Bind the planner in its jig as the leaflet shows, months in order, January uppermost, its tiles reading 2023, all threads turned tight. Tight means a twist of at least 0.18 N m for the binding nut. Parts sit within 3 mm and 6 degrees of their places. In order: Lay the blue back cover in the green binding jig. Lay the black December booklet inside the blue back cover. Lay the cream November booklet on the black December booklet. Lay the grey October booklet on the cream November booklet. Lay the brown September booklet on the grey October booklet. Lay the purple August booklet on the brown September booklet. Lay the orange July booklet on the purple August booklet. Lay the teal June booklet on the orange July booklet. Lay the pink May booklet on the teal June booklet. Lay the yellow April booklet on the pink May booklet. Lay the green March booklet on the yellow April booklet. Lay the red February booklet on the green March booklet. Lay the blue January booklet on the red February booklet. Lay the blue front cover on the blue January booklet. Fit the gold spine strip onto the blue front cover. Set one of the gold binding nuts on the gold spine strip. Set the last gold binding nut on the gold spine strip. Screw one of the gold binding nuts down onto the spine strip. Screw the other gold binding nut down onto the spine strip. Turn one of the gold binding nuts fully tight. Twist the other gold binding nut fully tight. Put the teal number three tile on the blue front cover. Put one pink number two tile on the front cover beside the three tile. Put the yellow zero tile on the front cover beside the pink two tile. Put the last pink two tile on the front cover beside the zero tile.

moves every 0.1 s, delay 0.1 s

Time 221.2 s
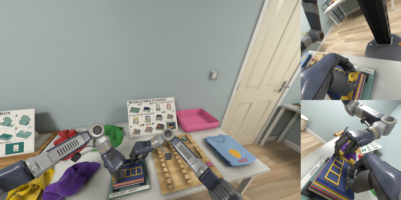C524 R476635341457590492412456481000t516538623i516559625m506544574r490540566l478539559e568624299 L455634323499600500411499545023t514473624i525435625m506435625r490457556l478458551e390581280 E488524

L500500500500446499500i500497500m500497500
L500500499500451499500i500497500r500501502l500501502e478489466
L501499500500456499500i499498500r500501503l500501503e485474477
L501500500500460500500m500499500r500502507l501502506
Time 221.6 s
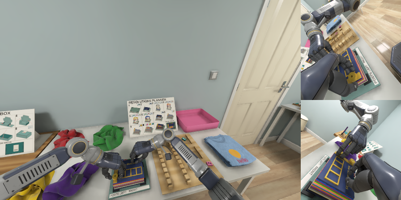C524 R476635341457590492412456481000t516538623i516559625m506544574r490540566l478539559e568624299 L455634323499600500405499469029t515475624i525432625m506431625r490458557l478459552e378580264 E488524

L500500499500464500500r500500505l500501504e497467493
L501500499500467500500r500501503e498476497
L501501499500468500500r500500502l500500502e501503501
Rt498472504e499506499 L501501500500465500500r500500502e501533502
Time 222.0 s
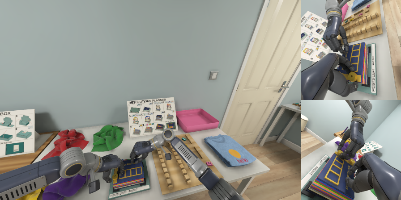C524 R476635341457590492412456481000t516538623i516559625m506544574r490540566l478539559e568624299 L455635323499600499434499425030t515475624i524431625m506431625r490459562l478460556e375567260 E488524

L500500501501460500500r500500502e507553508
L500499502501456500500r500500502l501500501e517547520
Rt499473504 L500500501500452500500
R499515499 L500500501500450501500t500495500i500505500m500504500r500500502l501501502
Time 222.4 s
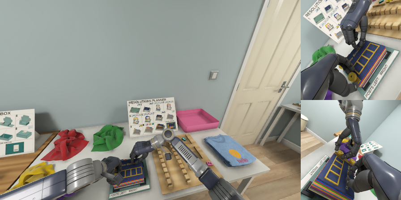C524 R476635341457590492412456481000t516538623i516559625m506544574r490540566l478539559e569624300 L455634323501600500490500401030t515475624i524431625m506431625r490459565l479460558e378584264 E488524

L500500501500455501500e535512541
Rt498473504 L500500500500464501500i500505500m500504500
L499500500500480501500t500501500i500504500m500504500
Rt497472504 L499501500499493501500t500497499i500501500m500501500r500500499
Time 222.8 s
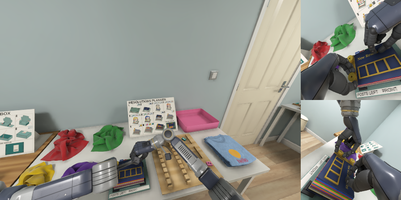C524 R476635341457590492412456482000t516539623i516559625m506544574r490540566l478539559e568624299 L455634323501600501548500412022t515472624i524436625m506434625r490459566l479461560e391591279 E488524

Rt497471504 Lt501492498i499503499m500503499r500500497l500500498
Lt501486496i499504498m500504498l500500497
Rt497471504 Lt501488497r500500497l501500497
Lt501488497i500506498m500505498r500500497l501500497
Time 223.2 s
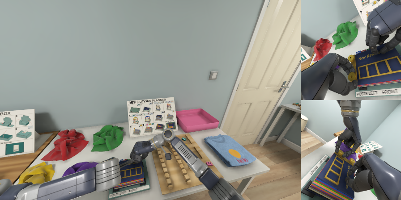C524 R476635341457590492412456481000t516539623i516559625m506544574r490540566l478539559e568624300 L455634323500600500550500414019t515470624i523436625m506435625r490459563l479461557e393591281 E488524

R498514498t497470504 Lr500500497
L498500501r500500497l500500498
Lt500489497r500500497l500500498
hold
Rt497470503 Lr500499497l500499498
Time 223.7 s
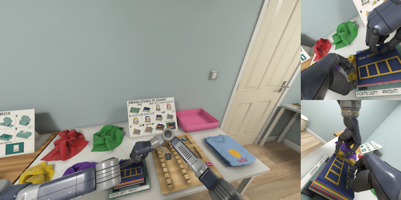C524 R476635341457590492412456481000t516539623i516559625m506544574r490540566l478539559e568624300 L455634323500600500550500413019t516470624i524437625m506435625r490460560l479461554e393591281 E488524

hold
Rt497469503 L499501500500510500500
L499501500500525500500i499505499r499499499l500499499e478491480
L498500500500539500500
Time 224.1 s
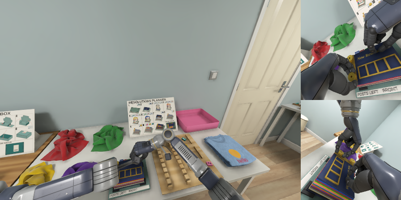C524 R476635341457590491412456481000t516539622i516559625m506544574r490540566l478539559e568624299 L455634323500600500540500408019t516470624i524438625m506436625r491459557l479460552e391591279 E488524

Rt497470504 L498500500500549500500e465485457
L499501501500550500500r500499499l500499499e468478459
Rt497471504 L499501500500546500500e478475469
Rt498472504 L499501500500543499500e486471479
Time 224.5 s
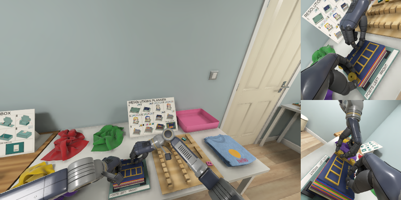C524 R476635341457590492412456481000t515538622i516559625m506544574r490540566l478539559e568624300 L455634323499600499472499404018t516470624i524438625m506436624r490458556l478459551e378584265 E488524

L499501501500539499500e492470489
Rt498473504 L498500502501536499500e497480496
Rt498473505 L499500502501535499500
Rt498474505 L499500502500537499500
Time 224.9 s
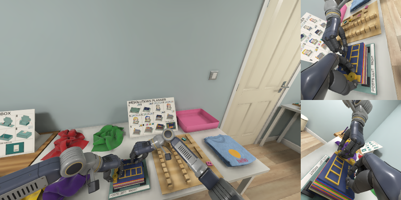C524 R476635341457590492412456481000t515538622i516559625m506544574r490540566l478539559e568624300 L455634323499600500424499435018t517470624i524437625m506436624r490457556l478458551e375572259 E488524

L499500502500540499500t497489497
Rt499474504 L500500502500544499500e513520521
Rt498474504 L500500502500549499500
Rt498473504 L500500502500553500500e527504540
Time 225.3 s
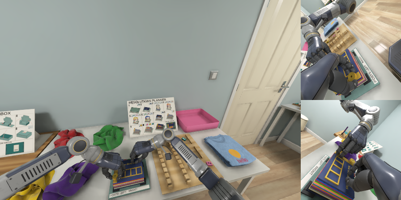C524 R476635342457590492412456481000t516539623i516559625m506544574r490540566l478539559e568624300 L455634323499600500400499493018t516470624i524437625m506435625r490457556l478458551e378581265 E488524

L501500502500555500500
L501500502500553500500e536495542
Rt498472503 L501500501499546499500
Rt498471503 L502500501499531500500t498493498i499503499m500504499
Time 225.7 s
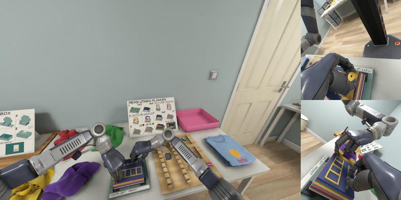C524 R476635341457590492412456482000t516539623i516559625m506544574r490540566l478539559e568624300 L454634323500600500425499566018t516469624i524437625m506435625r490457556l478458551e391581281 E488524

L502500501500501500500t500498500i500501500m500501500e502498502
Rt497470504 L501500500501473500500t500501500i500499500m500499500e481501483
L501500500501455500500t500502500i500498500m500498500
L500501500500448500500t500503500i500497500m500496500e467505462
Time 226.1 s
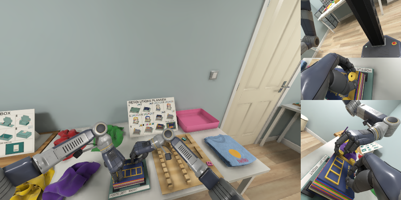C524 R476635341457590492412456481000t516539623i516559625m506544574r490540566l478539559e568624299 L455634323499600500418499557021t516471624i525436625m506434625r490457556l478458551e392581283 E488524

L500500500500446499500i500497500m500497500
L500499500500447499500t500502500m500499500e473493461
L500500500501452499500t500502500i499498500r500502503l500500502
L500500500501457500500i499498500m500499500r500502506l500501503e486471478
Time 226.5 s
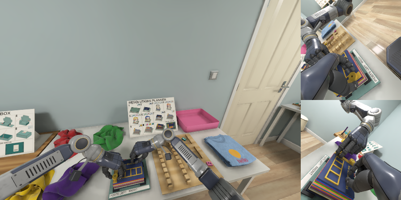C524 R476635341457590492412456481000t516538623i516559625m506544574r490540566l478539559e568624300 L455634323499600500402499481027t516474624i525433625m506431625r490458556l478458551e379581266 E488524

L500500500500461500500t499501500m500499500r500502506l501503504e492460488
L500500500500465500500t499501500r500500503l501502505
L501501499500468499500r500500502l500500503e500486498
L501500499500468499500r500500502l500500503e499518499
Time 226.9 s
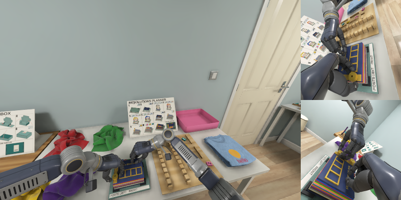C524 R476635341457590492412456481000t515539623i516559625m506544574r490540566l478539559e568624300 L455634323499600500428499431029t515475624i524431625m506431625r490460562l479461556e375567260 E488524

L501501499500463500500e502545503
L500500501501459500500r500500502e510553511
L499499502501455500500r500500502l500500501
L499500502500451501500r500500502l501500501
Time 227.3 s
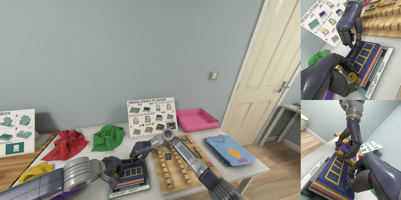C524 R476635341457590492412456481000t515538623i516559625m506544574r490540566l478539559e568624300 L455634323501600500477500403030t515475624i524431625m506431625r490460564l478461558e377581262 E488524

L500500501500451501500t500496500i500505500m500504500
L500500500500456501500
L500501500499468501500t500496500i500505500m500504500e528507529
L500501500499485501500t500501500i500501500
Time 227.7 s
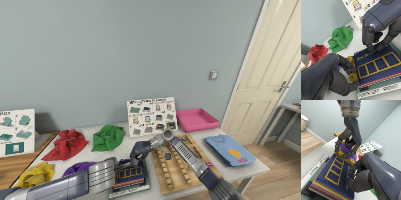C524 R476635341457590491412456481000t516539623i516559625m506544574r490540566l478539559e568624300 L455634323501600501543501410023t515473624i524435625m506434625r490460566l479461559e389590277 E488524

Rt498470503 Lt501496499i500501499
Lt501491498i499503499m500502499r500500497l500500498
Rt498469503 Lt501487496i499505498m500504498
L499500500500507500500t501489497r500500497l500500497
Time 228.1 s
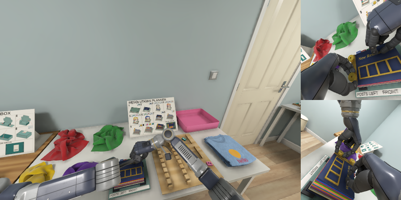C524 R476635341457590492412456481000t516538622i516559625m506544574r490540566l478539559e568624300 L455634323500600500550500413020t515471624i523437625m506435625r490460564l479461558e393590281 E488524

Rt498470504 L499500500500521500500t501488497i500505499m500504499r500500497
Rt498471504 L499500500500535500500r500500497l501499498e471489470
L499500500499547500500t500489497r500500497l501499498
Rt498472504 L499501500499551500500r500500497l501499498e469482458
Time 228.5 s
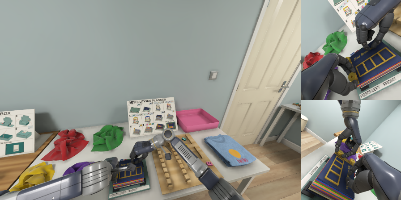C524 R476635341457590492412456481000t516538622i516559625m506544574r490540566l478539559e568624300 L455634323500600500513500401019t516470624i524437625m506436624r490460561l479460555e386588274 E488524

L499501500500548500500l500500498e476475466
Rt498473504 L500501500500544499500r500499497l500500498e484470477
Rt498474505 L500500500500540499500e492470488
L499500501500536499500l500499498e496478495
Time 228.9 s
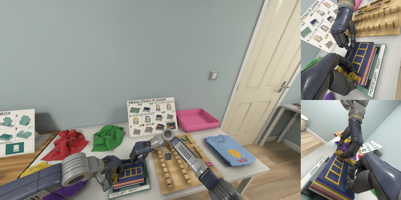C524 R476635341457590492412456481000t516538622i516559625m506544574r490540566l478539559e568624300 L455635323499600499446499416019t516470624i524437625m506436625r490459558l479460553e375577260 E488524

Rt498475505 L499500501500534499500
L499500501500536499500t499490497i499506498r499499499
Rt498474504 L500500501500540499500e508523513
L500500501500543499500
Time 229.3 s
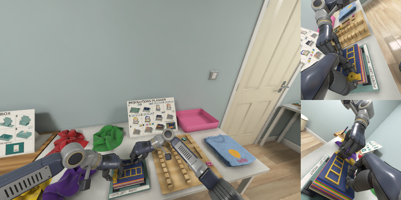C524 R476635342457590492412456481000t516540623i516559625m506544574r490540566l478539559e568624300 L454634323499600500410499456019t516470624i524437625m506436625r490459557l479459551e375575260 E488524

Rt498473504 L500500501500548499500r500498499l500499499e519515530
L500500501499553499500
Rt498472504 L500500501499555500500e532501543
Rt497472504 L501500501500554500500
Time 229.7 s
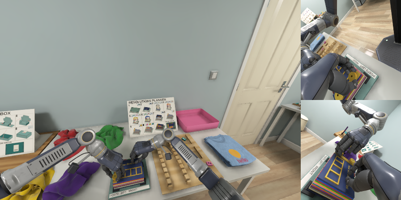C524 R476635341457590492412456481000t516540623i516559625m506544574r490540566l478539559e568624300 L454634323499600500404499529018t516470623i524437625m506436625r490457556l478458551e383582272 E488524

L501500500500548500500e533493535
Rt497471504 L501500500499536500500t498493499i499505499m500503499
L501500500499507500500t499498500i500501500m500501500
L500500500500478500500t500501500i500499500m500499500e485504486
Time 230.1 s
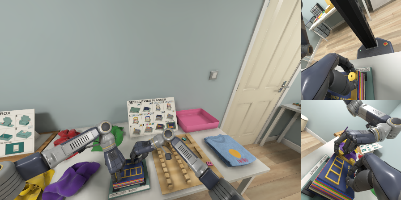C524 R476635341457590492412456482000t516540623i516559625m506544574r490540566l478539559e568624299 L455634323499600500437500578019t516470624i524437625m507436625r490457556l478458550e395580286 E488524

Rt497470503 L500500500500459499500t500502500i500497500m500498500e471504471
Rt497470503 L500500500500449499500t501503500i500497500m500497500
Rt497470503 L500500500500446500500e467502458
L500500500501446500500i500498500m500498500r500501502l500501501e472492461
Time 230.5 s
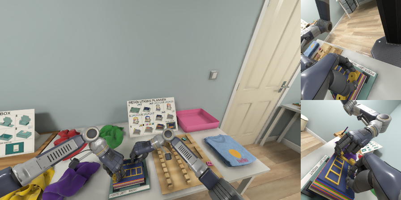C524 R476635341457590492412456481000t516538622i516559625m506544574r490540566l478539559e568624299 L455634323499600500403499524025t516473624i525434625m507433625r490457556l478458550e386582275 E488524

Rt497471504 L500500500501451499500t500501500i499498500m500498500r500502504l500501503
Rt497472504 L500499500500457499500t499501500i499498500r500504505l501502506e484475475
L500500500500461500500t499502500r500502506l501501504e492463487
Rt498473504 L500501499500464500500i500499500r500500504l501502504
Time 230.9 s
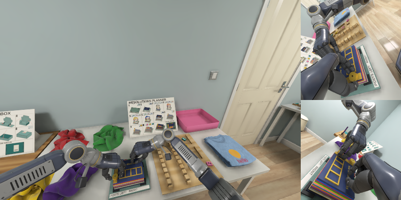C524 R476636341457590492412456481000t515538622i516559625m506544574r490540566l478539559e568624299 L455635323499600500411499454028t516474624i524432625m507431625r490460560l478460555e376576262 E488524

Rt498474504 L501501499500467499500r500499503l501502503e499480497
Rt498474505 L501500499500468500500r500500502e499504500
Rt498475505e498503496 L501501499500464500500r500500502l500500502e501534503
L501500501500460500500r500500502e507556509
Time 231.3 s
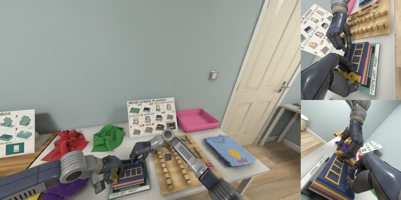C524 R476636341457590492412456481000t516539622i516559625m506544574r490540566l478539559e568624299 L455635323499600499445499416030t515476624i524431625m507431625r490460564l479462558e375568260 E488524

L500499502501456500500e518555520
L499500502500451501500
R498515498 L499500501500450501500t500496500i500505500m500504500
L500500500500456501500
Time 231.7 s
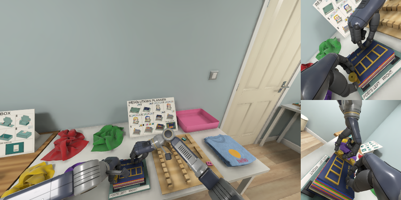C524 R476635341457590492412456481000t516539623i516559625m506544574r490540566l478539559e568624300 L455634323500600500511500401030t515476624i524431625m507431625r490460566l479461559e381588268 E488524

Rt498473504 L500501500500465501500m500504500e530509531
L499501499499481501500t500501500i499500500m500499500
Rt497471504 Lt500496499i500501499m500501499
Lt501492498i499503499m500503499r500500497l500499498
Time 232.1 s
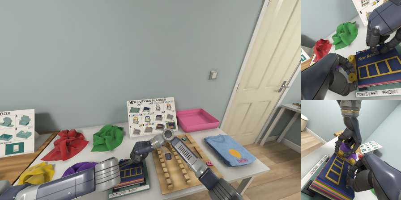C524 R476635341457590492412456482000t516540623i516559625m506544574r490540566l478539559e568624299 L455634323500600500550500413024t515473624i523435625m507434625r490460566l479461559e392592280 E488524

Lt501487497i500506498m499506498l501500497
Rt497471504 L499501500500504500500t500493499i500503500m500503500l501499497
Rt497470504 L499501500500518500500m500503499r500500497l501499498
L499501500500533500500t500493498i499503499l500500498e472490472
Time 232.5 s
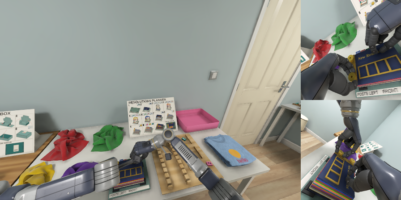C524 R476635341457590492412456481000t515540623i516559625m506544574r490540566l478539559e568624299 L455634323500600500544500410020t516471624i524437625m506436625r490460563l479460556e392592280 E488524

L498501500500545500500t500491498i499504499m500504499r500500497l500500498
L498501500500551500500t499490497r500500497l500500498e467484456
Rt497469504 L499501500500549500500l500499498e475477465
L499501500500545499500t498489497i499506499m500505498r500499497l500499498e483473475
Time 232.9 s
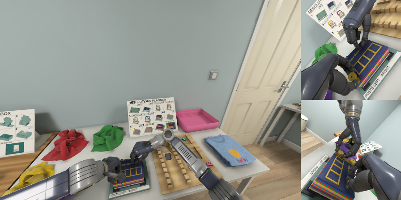C524 R476635342457590492412456481000t515540623i516559625m506544574r490540566l478539559e568624300 L455634323499600500478499402019t517470624i523437625m506436625r490460559l479460554e379586265 E488524

L499501501500541499500l500499498e489466486
L498500501500537499500e496473495
L498500502500535499500r499499499l500499499
Rt498468503 L499501502500537499500
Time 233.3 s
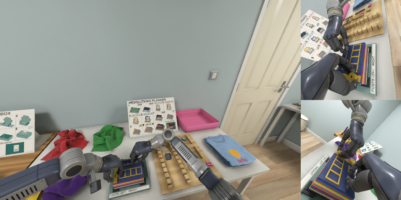C524 R476636341457590492412456481000t515539623i516559625m506544574r490540566l478539559e568624300 L455635323499600499427499432019t516470624i523437625m507436625r490459557l478459552e374574259 E488524

L499500502500540499500
L499500502500543499500r500499499e512518520
R499514499 L500501502500547500500
Rt498471504 L500500502500552500500e525507538
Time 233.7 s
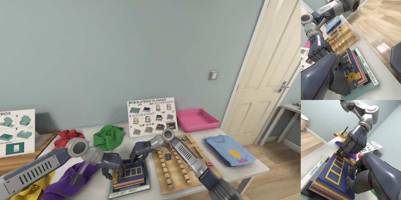C524 R476635341457590492412456481000t515538622i516559625m506544574r490540566l478539559e568624300 L455634323500600500401500487019t516470624i524437625m507436625r490458556l478458551e378581264 E488524

Rt498472505 L500500501500555500500
Rt499473505 L500500501500555500500e534496541
Rt499474505 L501500501499548500500
L501500501499538500500t498492498i499505498m500505499e529493528
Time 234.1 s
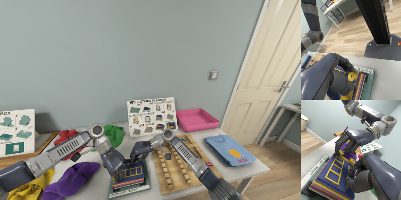C524 R476635341457590492412456481000t516539622i516559625m506544574r490540566l478539559e568624299 L454634323500600500422499562019t516470624i524437625m507436625r490457556l478458551e390582280 E488524

L501500501500510500500t499497499i500502499m500502499
Rt498472504 L501500500500480500500t500501500i500499500m500499500
L500500500500460500500t500502500i500498500m500498500e473505473
L500501501500450500500t500503500i500496500m500497500
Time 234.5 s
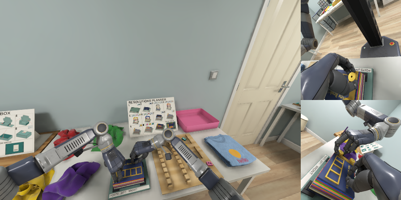C524 R476635341457590492412456481000t516539622i516559625m506544574r490540566l478539559e568624299 L455634323499600500421500562022t516472624i524436625m507435625r490457556l478458551e393581283 E488524

L500501500501446500500m500497500e467503458
L500499500501445499500m500498500e470496458
Rt498473505 L500499500500450499500i500497500r500501502l500501502
L501500500500456499500t500501500r500501504l501502503e484475476
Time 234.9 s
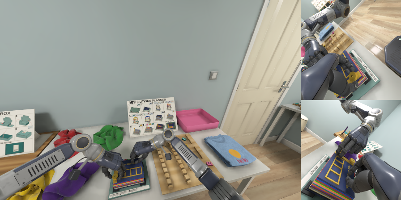C524 R476635341457590492412456481000t516539622i516559625m506544574r490540566l478539559e568624299 L455634323499600500401499485027t516474624i524433625m507432625r490457556l478458551e380582267 E488524

L501500500501460500500t499501500m500499500r500503505l501502506
Rt498473504 L500500499501464500500r500501506l500501504e496466492
L500500499500466499500r500500504l500500503e499478497
R498514498 L500500499500467499500t500501500r500499503l500500502e499508499
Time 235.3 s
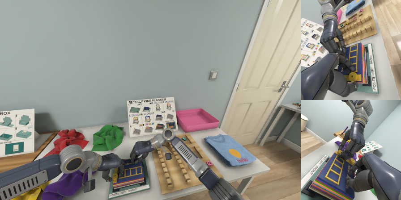C524 R476635341457590492412456481000t516540623i516559625m506544574r490540566l478539559e568624300 L454634323499600500426499433029t515475624i524430625m507431625r490460562l478460557e375569260 E488524

Rt498472504 L501501499500464500500r500500502e502537503
L500501501500460500500i500501500r500500502l500500502e510554510
Rt498472504 L499499502500456500500e518545521
L499499501500451500500r500500501
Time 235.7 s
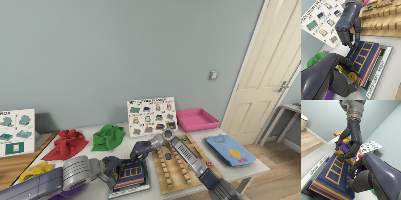C524 R476635341457590492412456481000t516539623i516559625m506544574r490540566l478539559e568624299 L455634323500600499474500404030t515475624i524431625m507431625r490459565l478460559e376581261 E488524

L500500501500450501500t500497500i500505500m500504500l501501501
L500501501500455501500e536510542
L500501500500465501500i500505500m500504500
L500500499500482502500t500500501i500503500m500504500
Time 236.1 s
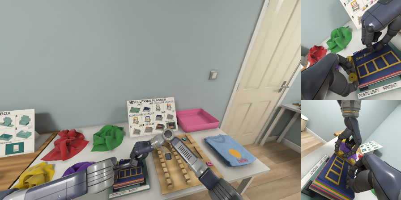C524 R476635341457590492412456481000t516539622i516559625m506544574r490540566l478539559e568624299 L455634323501600501541500409024t515474624i524435625m507434625r490459566l479461560e388590276 E488524

Lt500498500i500501500m499501500l500500499
L499501500499499501500t500492498i499504499m499503499r500500498l500500498
Rt498473505 Lt501490498m499504499r500500497l501500497
Lt500492498m500503499
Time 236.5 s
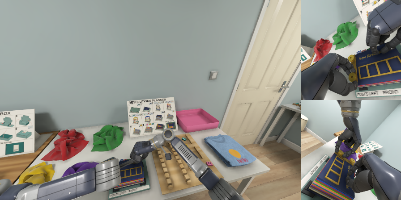C524 R476635341457590492412456481000t516539622i516559625m506544574r490540566l478539559e568624299 L455634323499600500550501414020t515471624i524437625m506437625r490460564l479461558e393591281 E488524

L499500500500505500500t500492498i499505499m500504499r500500497l501499497
L499500500500519500500t500491498r500500497
L499500500499533500500l500500498e472491472
L499501500499545500500t500490498r500500497l500500498
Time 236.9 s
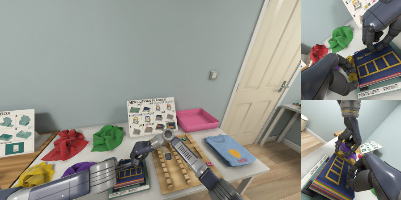C524 R476635341457590492412456481000t516540623i516559625m506544574r490540566l478539559e568624299 L455634323499600500532500405019t515471624i523438625m506437625r490460561l479460555e390591278 E488524

Rt498472504 L499501500500551499500t500489497i499506498m500504498l500500498e467484456
Rt497471504 L499501500500548499500t500488497m500505498r500499497l500499498e473474464
L499501500500544499500l500499498e483470476
Rt498470504 L499500500500541499500e490467486
